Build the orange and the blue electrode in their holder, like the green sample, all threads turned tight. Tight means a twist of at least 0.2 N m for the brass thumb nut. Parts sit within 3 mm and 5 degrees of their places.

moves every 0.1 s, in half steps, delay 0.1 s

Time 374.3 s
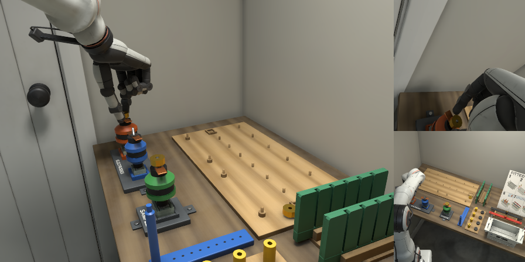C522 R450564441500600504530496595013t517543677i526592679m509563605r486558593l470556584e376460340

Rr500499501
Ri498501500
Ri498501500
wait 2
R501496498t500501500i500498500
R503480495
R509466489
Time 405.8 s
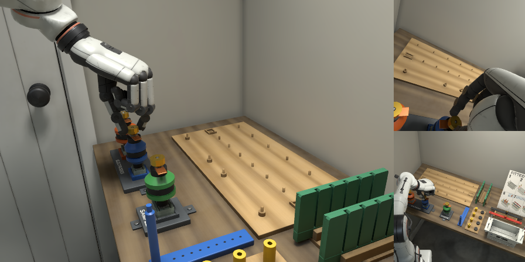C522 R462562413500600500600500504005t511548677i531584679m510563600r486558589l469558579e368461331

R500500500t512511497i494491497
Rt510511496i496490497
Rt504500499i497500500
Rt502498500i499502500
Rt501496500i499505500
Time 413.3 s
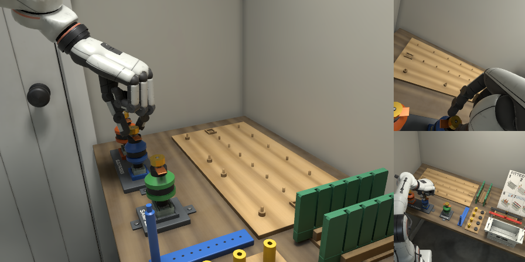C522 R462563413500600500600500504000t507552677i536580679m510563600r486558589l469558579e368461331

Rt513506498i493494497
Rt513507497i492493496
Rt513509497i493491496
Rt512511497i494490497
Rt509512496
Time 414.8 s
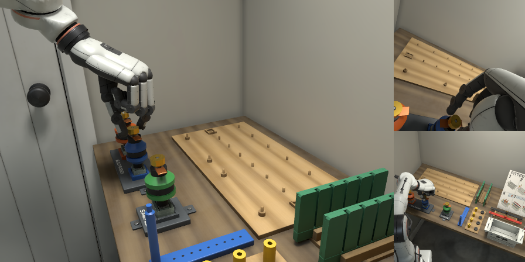C522 R462563413500600500600500504000t503551677i540581678m510563600r486558589l469558579e368461331

Rt510507500i494492498
Ri495493498
Rt510506499i495493497
Rt510506498i494493497
Rt511506498i493493497
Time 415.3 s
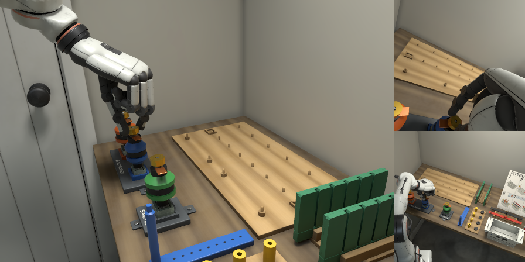C522 R462563413500600500600500504000t508551677i536582679m510563600r486558589l469558579e368461331

Rt513507497i493493496
Rt513509497i493492496
Rt512510497i494491497
Rt510511497i496490497
Rt505500499i497500500
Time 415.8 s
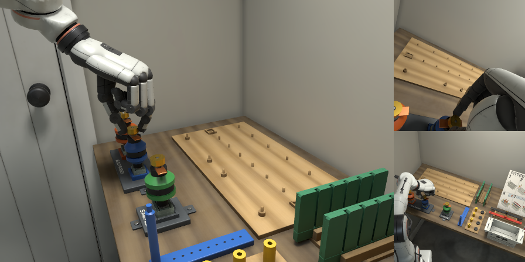C522 R462563413500600500600500504008t520546677i524587679m510563600r486558589l469558579e368461331

Rt502498500i498502500
Rt501496500i499504500
Rt498497500i501503500
R500500500t491499499i508501499
Rt484504499i515497499
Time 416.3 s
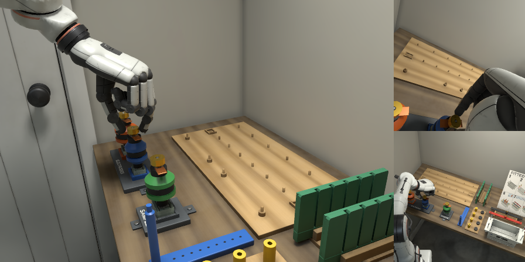C522 R462563413500600500600500504014t522541677i523590679m510563600r486558589l469558579e368461331

Rt483508500i516493500
Rt489509500i510492500
Rt499510500i502491499
Rt506511499i495489498
Rt509511499i494489498
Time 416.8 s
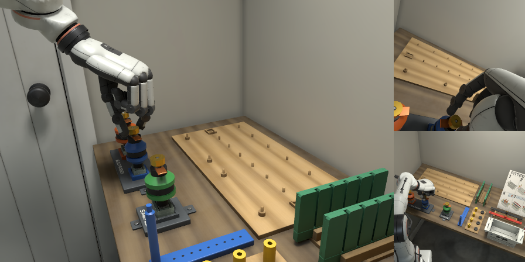C522 R462563413500600500600500504000t504553677i540580678m510563600r486558589l469558579e368461331

Rt509506500i495493498
Rt510505499
Rt511505499i495494497
Rt511506498i493494497
Rt512506498i492494497
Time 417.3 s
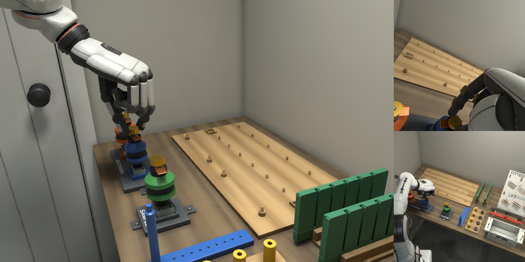C522 R462563413500600500600500504001t508550677i535582679m510563600r486558589l469558579e368461331

Rt513508497i492493496
Rt513509497i493491497
Rt512511497
Rt509512496i498489497
Rt502499499i499501499
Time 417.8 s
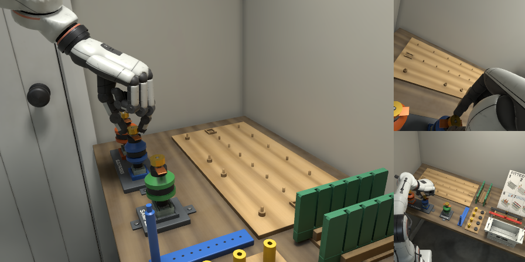C522 R462563413500600500600500504008t522545677i523587679m510563600r486558589l469558579e368461331

Rt500496499i499504499
Rt499496500i500505500
Rt494498500i505503500
Rt486502500i512498500
Rt482507500i516493500
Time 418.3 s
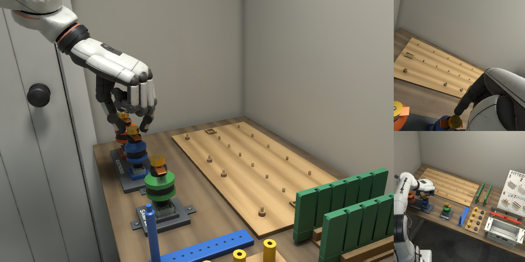C522 R462563413500600500600500504014t519541677i525591678m510563600r486558589l469558579e368461331

Rt485509500i513491500
Rt495509500i505491500
Rt504510499i497490498
Rt509511499i494489497
Rt510507500i495492498
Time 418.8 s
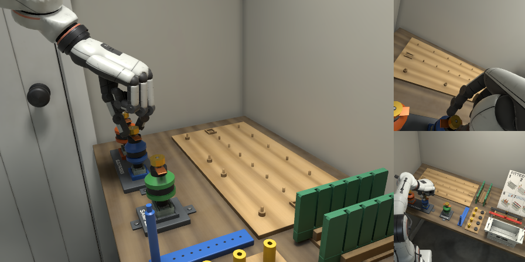C522 R462563413500600500600500504000t505553677i539579678m510563600r486558589l469558579e368461331

Ri496493498
Rt510505499i494494497
Rt511506498i494494496
Rt512506497i493493496
Rt513507497i493492497
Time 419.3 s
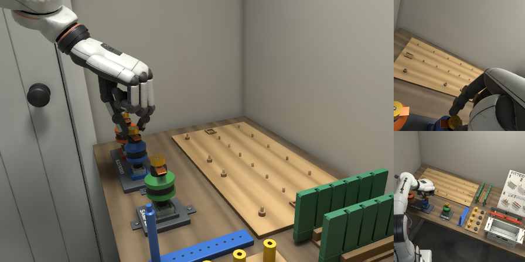C522 R462563413500600500600500504002t510549677i533583678m510563600r486558589l469558579e368461331

Rt513509497i493492497
Rt512511497i494491497
hold
Rt503500499i497501500
Rt502497499i499503500
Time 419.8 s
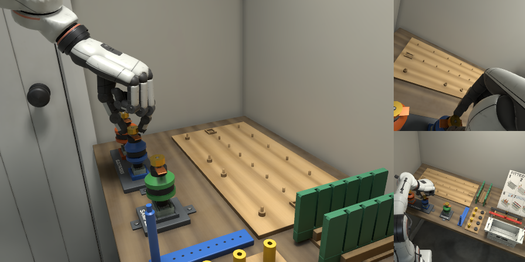C522 R462563413500600500600500504008t522545677i523587679m510563600r486558589l469558579e368461331

Rt501496500i499504500
Rt497497500i502503500
Rt489500500i509500500
Rt483505500i515496500
Rt483509500i515492500
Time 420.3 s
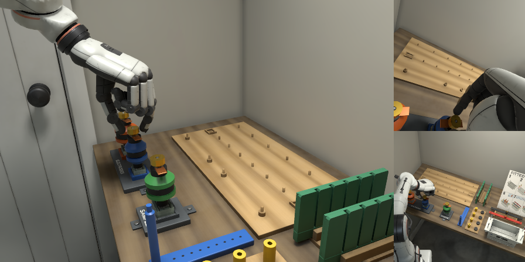C522 R462563413500600500600500504014t515542677i529590679m510563600r486558589l469558579e368461331

Rt491509499i508491499
Rt501510499i500491498
Rt508511499i495489497
Rt509510499i494490497
Rt509506500i495493498
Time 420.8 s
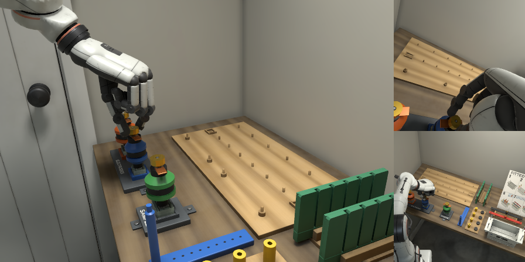C522 R462563413500600500600500504000t505553676i538579678m510563600r486558589l469558579e368461331

Rt510505500
Rt511505499i495494497
Rt512505498i494494497
Rt513506497i493493496
Rt513508497i492492497
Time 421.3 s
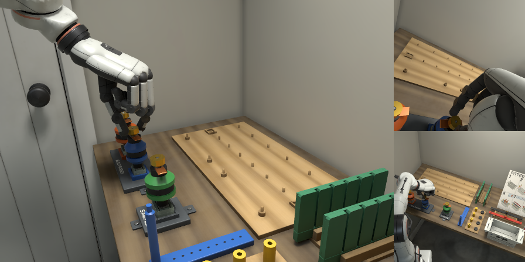C522 R462563413500600500600500504003t510549677i532584678m510563600r486558589l469558579e368461331

Rt513510497i493491497
Rt511511497
Rt509512497i499489497
Rt503499500i499502500
Rt501496500i499505500
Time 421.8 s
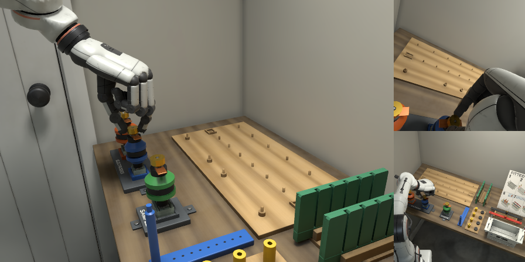C522 R462563413500600500600500504009t524545677i522587679m510563600r486558589l469558579e368461331

Rt498496499
Rt492498499i506502499
Rt484503500i513497500
R501500498t482508500i516493500
Rt488510500i512491500
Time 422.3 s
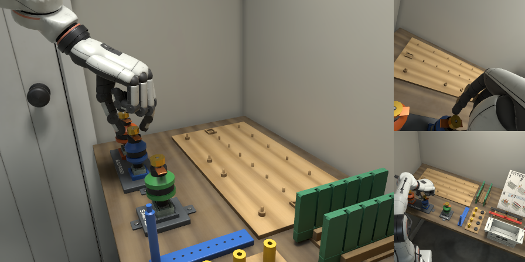C522 R462563413500600500600500504012t511543677i532589678m510563600r486558589l469558579e368461331

Rt497509499i503491499
Rt505510499i496490498
Rt509511499i494489497
Rt510506500i495492498
Ri496493498
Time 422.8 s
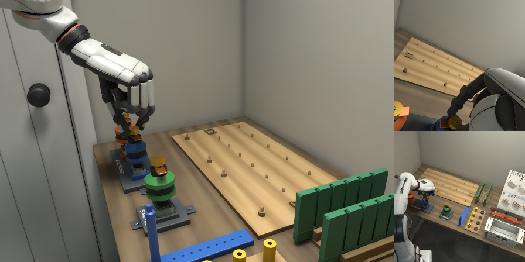C522 R462563413500600500600500504000t505553677i538580678m510563600r486558589l469558579e368461331

Rt511505499i495493497
Rt512506498i494493496
Rt513506497i493493496
Rt512508497i492493496
Rt512509497i493491497
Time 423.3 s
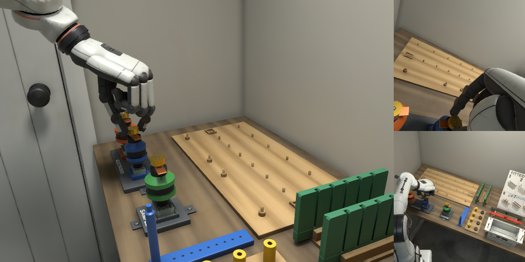C522 R462563413500600500600500504004t512548677i532584678m510563600r486558589l469558579e368461331

Rt510511497i494490497
Rt509512496
Rt503499500i498501500
Rt501497500i499504500
Rt500496500i499505500
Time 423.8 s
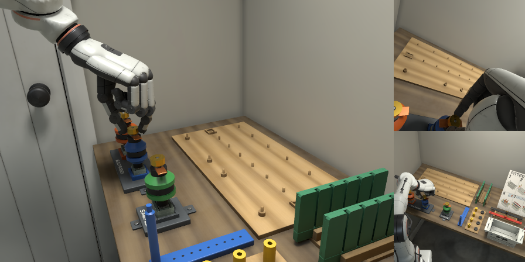C522 R462563413500600500600500504010t523544677i522588679m510563600r486558589l469558579e368461331

Rt496497500i504503500
Rt488501500i511499500
Rt483506500i516494500
Rt484509500i514492500
Rt493509499i507492499
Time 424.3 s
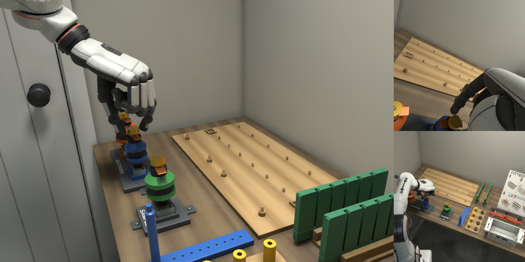C522 R462563413500600500600500504009t508545677i536587679m510563600r486558589l469558579e368461331

Rt502510499i499491498
Rt508511498i494489497
Rt510507500
Ri495493498
Rt510505500i495494498
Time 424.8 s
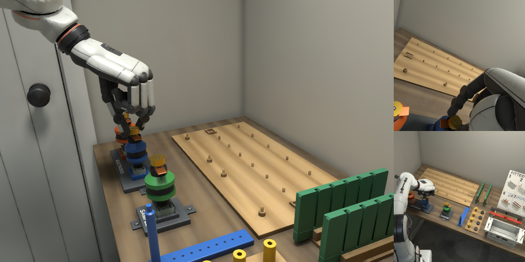C522 R462563413500600500600500504000t506553677i537580678m510563600r486558589l469558579e368461331

Rt510506498i494494497
Rt512506498i494493497
Rt513507497i493493496
Rt513508497i493492497
Rt512510497i493491497
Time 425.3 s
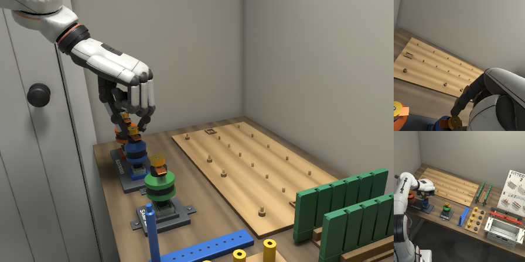C522 R462563413500600500600500504006t514547677i529585678m510563600r486558589l469558579e368461331

Rt511511497
Rt505500500i497500500
Rt502498499i499502500
Rt501496499i499505499
Rt498497499i501504499
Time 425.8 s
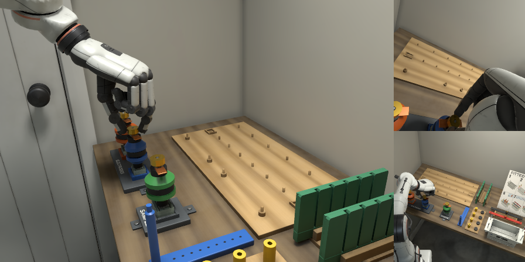C522 R462563413500600500600500504011t523543677i522588679m510563600r486558589l469558579e368461331

R500500500t491499500i508501500
Rt484504500i515496500
Rt483509500i516492500
Rt489510500i510491500
Rt498510500i501491499
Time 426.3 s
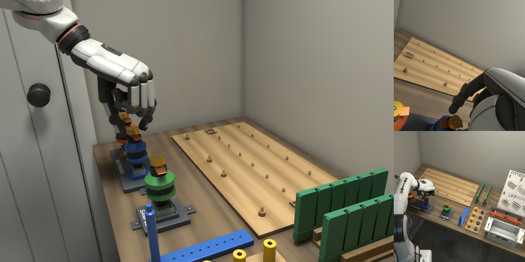C522 R462563413500600500600500504006t505547677i539585678m510563600r486558589l469558579e368461331

Rt506511499i495489498
Rt510510499i494489497
Rt510506500i495493498
hold
Rt510505499i495493497
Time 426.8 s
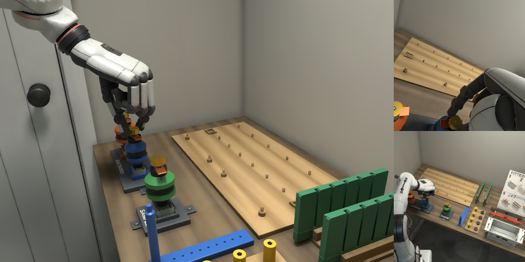C522 R462563413500600500600500504000t505553677i537580678m510563600r486558589l469558579e368461331

Rt511506498i495494497
Rt512506498i495493497
Rt512507498i495493497
Rt511508498i495492497
Rt509509497i495492496
